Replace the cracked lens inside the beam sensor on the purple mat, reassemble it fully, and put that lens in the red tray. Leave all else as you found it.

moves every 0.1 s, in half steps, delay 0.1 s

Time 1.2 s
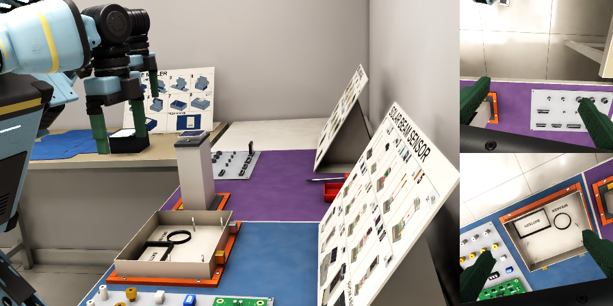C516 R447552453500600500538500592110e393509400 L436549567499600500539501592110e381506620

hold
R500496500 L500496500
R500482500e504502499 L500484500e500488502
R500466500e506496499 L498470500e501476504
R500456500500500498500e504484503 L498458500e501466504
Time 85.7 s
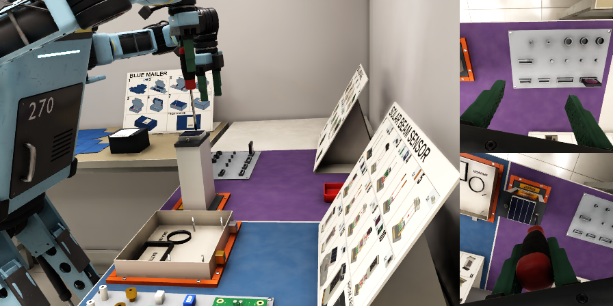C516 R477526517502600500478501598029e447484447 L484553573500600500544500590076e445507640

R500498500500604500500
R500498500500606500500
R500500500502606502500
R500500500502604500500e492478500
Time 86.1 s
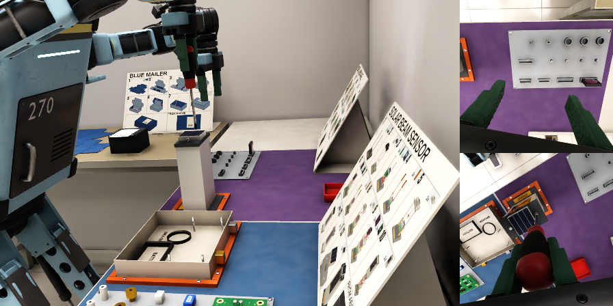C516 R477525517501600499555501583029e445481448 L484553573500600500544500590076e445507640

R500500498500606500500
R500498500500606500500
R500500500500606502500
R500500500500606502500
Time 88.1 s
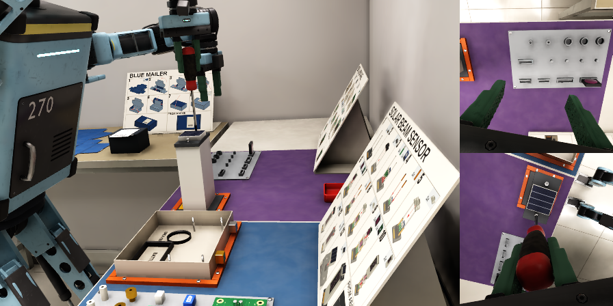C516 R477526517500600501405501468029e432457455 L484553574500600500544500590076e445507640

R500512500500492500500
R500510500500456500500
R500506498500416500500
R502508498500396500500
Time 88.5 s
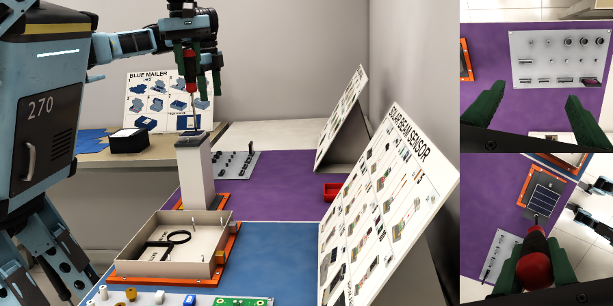C516 R477527517500600501415500448029e433458455 L484553574500600500544500590076e445507640

R502506498500392500500e519528483
R500506500500392500500
R500506500500394500500
R500506498500394500500
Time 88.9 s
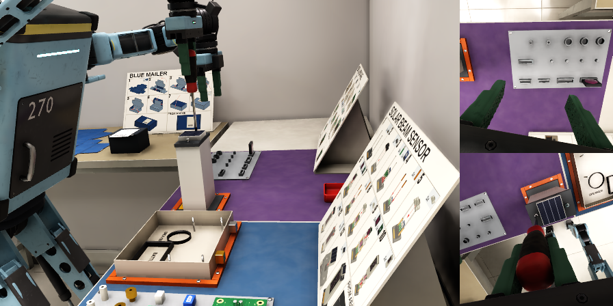C516 R477527517499600500479500402029e437464451 L484553573500600500544500590076e445507639

R502506498502392500500e515526489
R502506498502392500500
R502506500500392500500
R500506500500392500500
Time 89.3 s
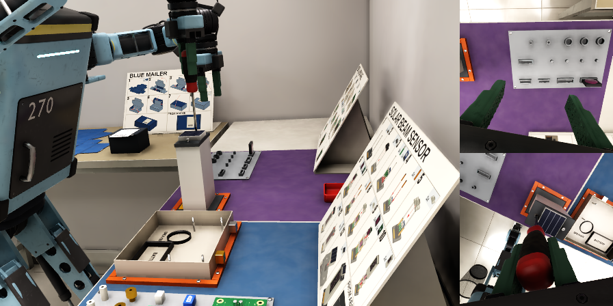C516 R477528517499600499556500417029e440470449 L484553573500600500544500590076e445507639

R500506500500392500500
R502506500500392500500e510520498
R502506500500392500500
R500506500500394500500
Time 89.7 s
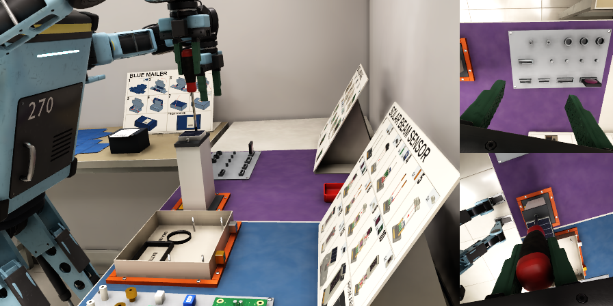C516 R477528517500600498599500483029e443475449 L484552573500600500544500590076e445507640

R502506498500394500500
R502506498500392500500
R502506500500392500500
R502506500500392500500e506516496
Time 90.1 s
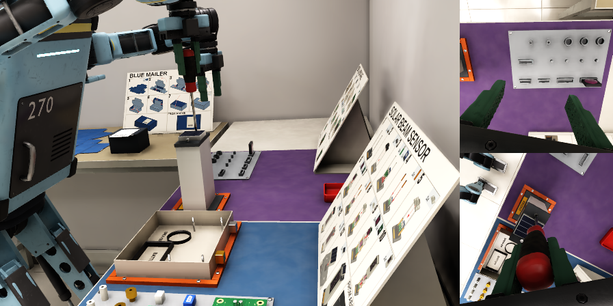C516 R477528517501600498580500559029e445479448 L484553573500600500544500590076e445507640

R502506500500392500500
R500506500500392500500
R500506500500392500500
R502506500500392500500
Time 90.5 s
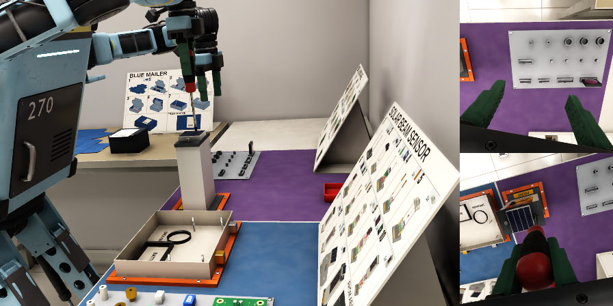C516 R477528517502600499512501599029e446483447 L484553573500600500544500590076e445507639

R502506500500400500500
R502506500500438500500
hold
R500506500500496500500
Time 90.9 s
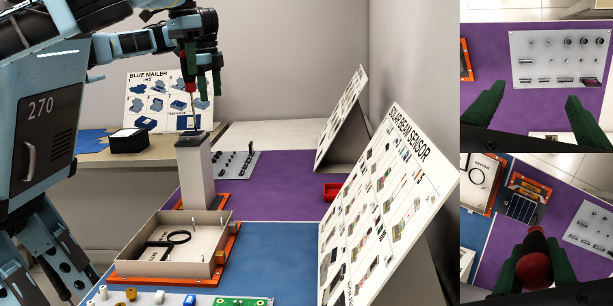C516 R477528517502600500456501590029e447486447 L484553573500600500544500590076e445507640

hold
R502504498
R502496498
R502486500500508500500
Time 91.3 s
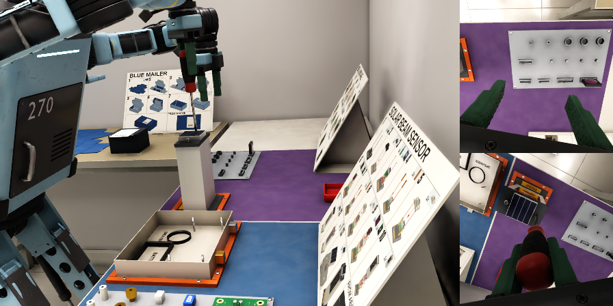C516 R477528517502600500456500590029e447486447 L484553573500600500544500590076e445507640

R500484500500544500500e494480504
R498492500500584500500e492476502
R500496498500602500500e494480502
R500498500500604502500
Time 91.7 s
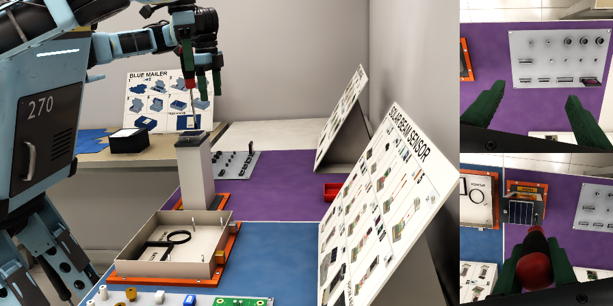C516 R477525517502600499498501600029e446483447 L484552573500600500544500590076e445507640

R500500500500606502500
R500496500500606500500
R500500498500606500500
R500500500500604500500e490478502
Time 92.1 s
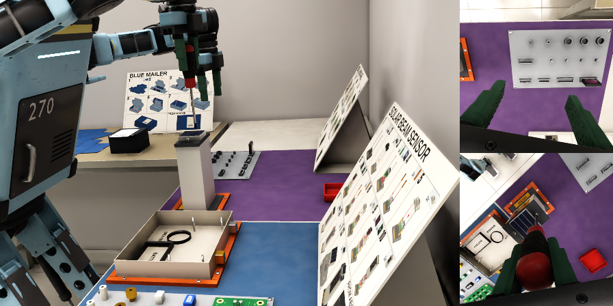C516 R477525517501600498571501571029e445480448 L484553573500600500544500590076e445508640

R500500500500606500500
R500500502500606500500
R498504500500606500500
R500498500500604500500
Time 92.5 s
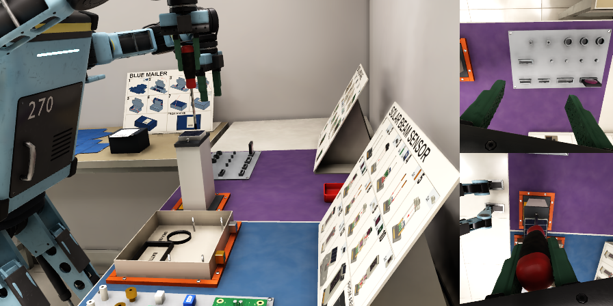C516 R477525517499600498600501498029e443475449 L484553573500600500544500590076e445507639

R500498500500604500500e488476505
R500500500500606500500
R498500500500606500500
R498500500500606500500
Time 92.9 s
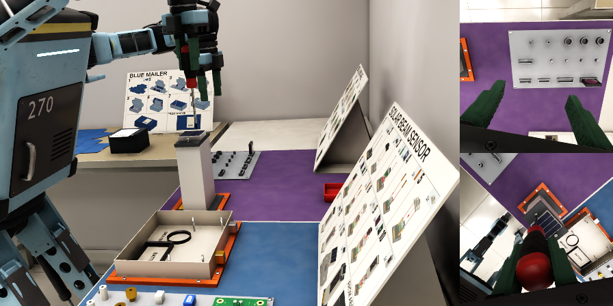C516 R477525517499600499567500426029e441471449 L484553573500600500544500590076e445507639

R500498500500606500500e484472509
R500500500500604502500
R500500502500604500500
R500500502500606500500
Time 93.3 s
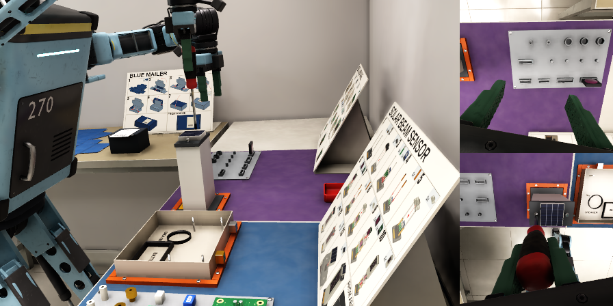C516 R477525517498600501493501400029e438465451 L484553573500600500544500590076e445507639

R500500500500606500500
R502500498500606500500e481472517
R502502500498606502500
R500502500500598502500
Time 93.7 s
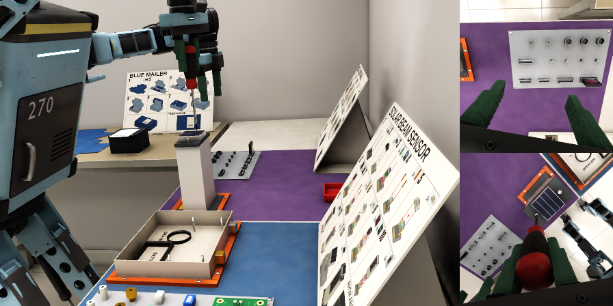C516 R477525517500600501423501436029e434460453 L484553573500600500544500590076e445507640

R500504500500560500500
R500506500500520500500
R500510500
R500512500500492500500
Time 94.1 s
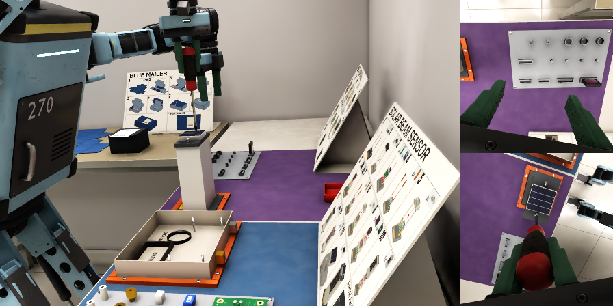C516 R477526517500600502405500469029e431457456 L484553573500600500544500590076e445507640

R500508500500456500500
R500506500500416500500
R500508498500396500500
R500506498502392500500e519526483
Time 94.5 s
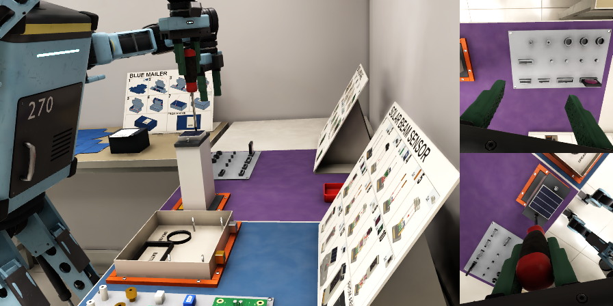C516 R477527517499600501426500432029e434460454 L484553574500600500544500590076e445507640

R500506498500392500500
R500506500500392500500
R500506500500392500500
R502506498502392500500
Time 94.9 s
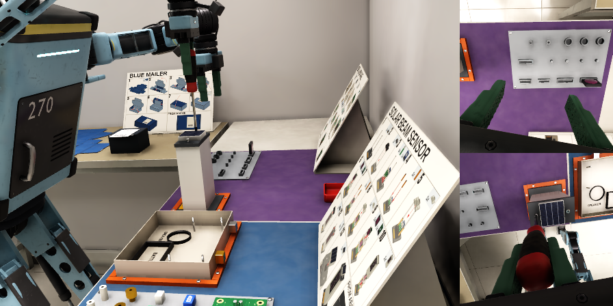C516 R477527517499600500489500401029e438465451 L484553573500600500544500590076e445507640

R502506498502392500500e516526491
R502506500500394500500
R500506500500394500500
R500506500500392500500
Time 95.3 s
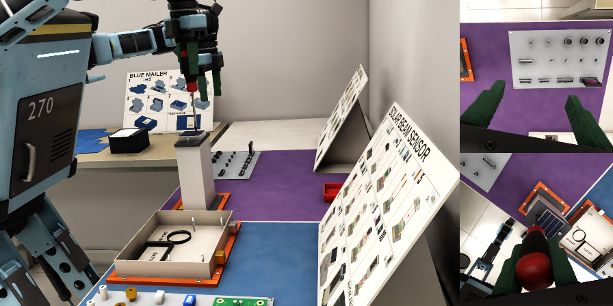C516 R477527517499600499571500430029e441471450 L484553573500600500544500590076e445507639

R502506498502392500500
R502506498502392500500e510520492
R502506500500392500500
R502506500500392500500
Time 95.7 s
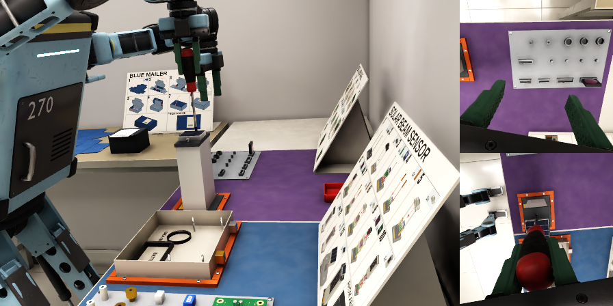C516 R477527516500600499600500503029e443475448 L484552573500600500544500590076e445507640

R502506500500392500500
R500506500500394500500
R500506500500392500500
R500506500500392500500e506516496
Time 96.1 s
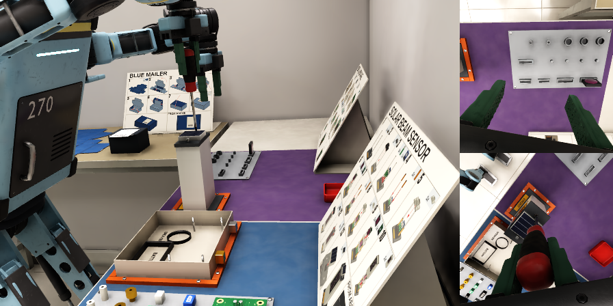C516 R477527517501600499567500574029e445480448 L484553573500600500544500590076e445507639

R502506500500394500500
R502506500500392500500
R502506500500392500500
R502506500500400500500
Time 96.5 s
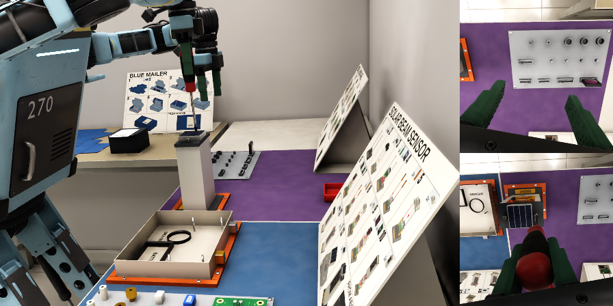C516 R477527517502600500492500600029e446483447 L484553573500600500544500590076e445507639

R500506500500436500500
hold
hold
hold
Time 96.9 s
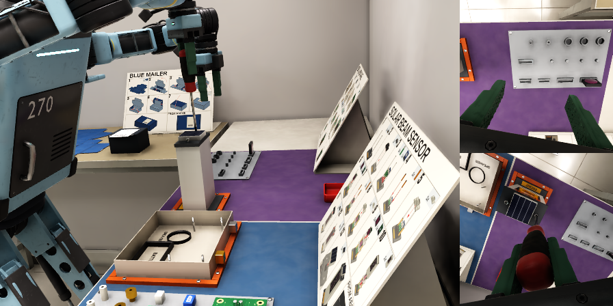C516 R477527517502600500456501590029e447486447 L484553573500600500544500590076e445507639

R502496498
R502486498500506500500
R500484500500544500500
R498492500500584502500e494480504
R500498500500602502500e492478500
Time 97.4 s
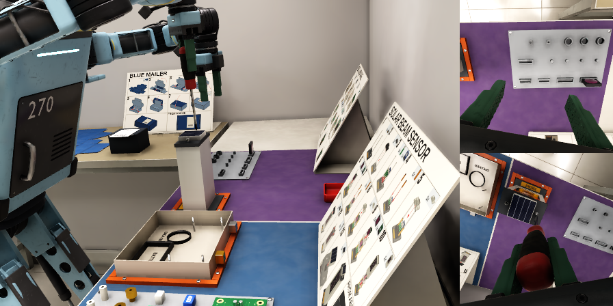C516 R477526517502600500462501592029e447484447 L484553573500600500544500590076e445507639

R502498500500606500500
R500496500500606500500
R500498500500606500500
R500500500500604500500
